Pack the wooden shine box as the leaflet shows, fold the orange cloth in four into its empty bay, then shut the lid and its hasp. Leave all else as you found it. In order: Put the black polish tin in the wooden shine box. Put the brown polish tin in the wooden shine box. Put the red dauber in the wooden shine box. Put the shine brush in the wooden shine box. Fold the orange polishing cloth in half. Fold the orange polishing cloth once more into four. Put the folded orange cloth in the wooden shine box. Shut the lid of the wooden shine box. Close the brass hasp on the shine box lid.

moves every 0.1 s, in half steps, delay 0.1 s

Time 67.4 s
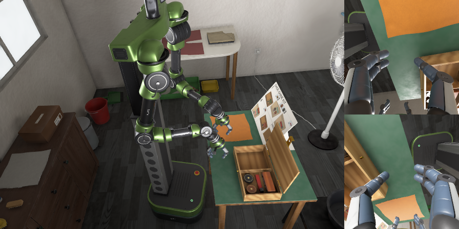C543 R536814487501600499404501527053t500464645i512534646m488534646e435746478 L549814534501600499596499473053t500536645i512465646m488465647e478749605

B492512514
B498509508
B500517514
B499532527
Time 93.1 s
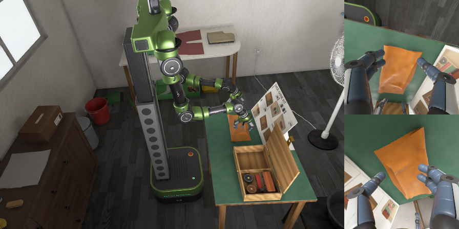C543 R590829551497598518408490538066t500458646i512541646m488540646e491761530 L585825608501600499599499515066t500541645i512458647m488459646e485761634

R496502486541610517500t500505499i500496500m500496500 L424472654499458502500t500495500i500505500m500505500
R496502488539610516500t500505500i500495500m500496500 L424472654501456503500t500499500i500501500m500501500
R495502490539610516500t500505500i500497500m500496500 L424472654502456501500t500495499i500502499m500502499
R494500492536610517500t500502500i500498500 L424472654504456501500t500498500i500502500m500502500
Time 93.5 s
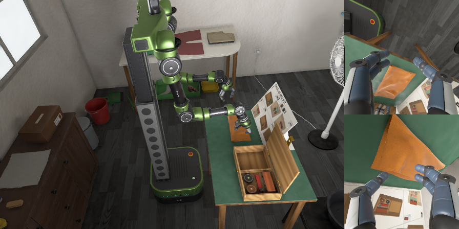C543 R590829549506592540446470578053t500465645i512535646m488534646e491761529 L573821632500600498593500537050t500534645i512467647m488467647e471762638

R494498492534610518500t500502500i500498500m500498500 L424472654504456501500t500497500i500503500m500503500
R494498492534610518500t500505499i500495499m500496499 L428472644504458501500t500500501i500501500m500501500
R494498492531612520500t500502500i500499500m500499500 L447478607504468501500i500501500
R494500492531612521500t500499500i500499500 L468488561
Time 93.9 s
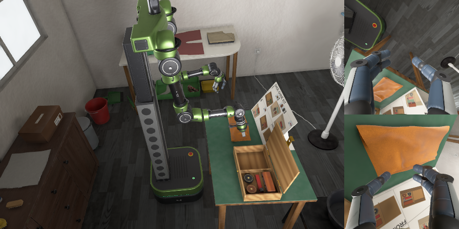C543 R589829548525584548501450587046t500468645i512532646m488531646e490762529 L562816656500600499582501558045t500531645i512469647m488469646e461761637

R494500492528612523500
R494500492527610525500
R494502494527610526500
R496502494526610528500 L498500499500500500500
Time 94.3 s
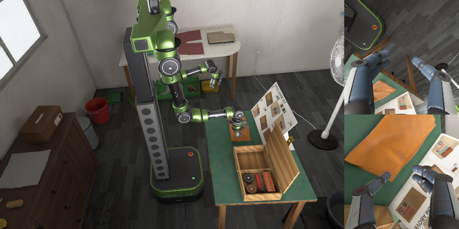C543 R589829547543581540554441560046t500468645i512531646m488531646e489762529 L558815663500600500577500564046t500532646i512469647m488469646e460761635

R496504494523612530500
R498504493523612531500
R498504493520610533500
R500506494520610535500
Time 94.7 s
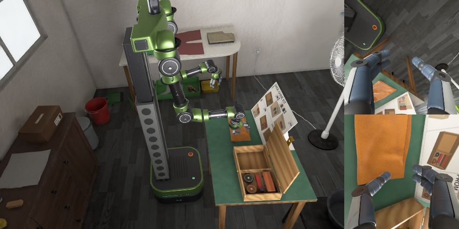C543 R589830546550584522585448509046t500468645i512531646m488531646e491761529 L558815663500600500577500564046t500532646i512469647m488469646e460761635

R502506494520610535500
R504506495521610537500
R504506495521610537500
R506506496520610539500
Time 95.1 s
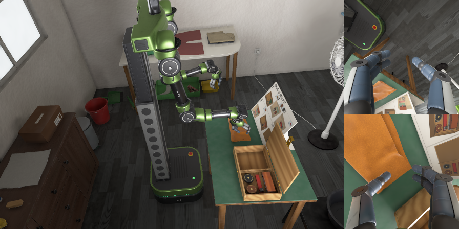C543 R589831544541591503581466452046t500468645i512531646m488531646e495761529 L558815663500600500577500564046t500532646i512469647m488469646e460761635

R506506496520610539500
R506506496520608539500
R506504494520608539500
R505504493518602538500
